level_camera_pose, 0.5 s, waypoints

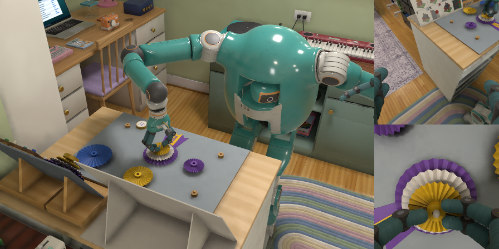R -103 873 1085, 0 100 0, -81 -1 -58, 15, tips 0 -19 129, 12 13 131, -12 14 131. L 559 664 1034, -69 63 -36, -41 8 91, 126, tips 0 75 145, 12 -74 147, -12 -74 147. Base. Camera 1747, 0 58 82, 100 0 0
R474718521500600500419499442015t500500500i500500500m500500500 L640666508431563464459508591126t500500500i500500500m500500500 B500500500

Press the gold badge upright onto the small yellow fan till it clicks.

R474718521500600499419500442029t500494500i500509500m500509500
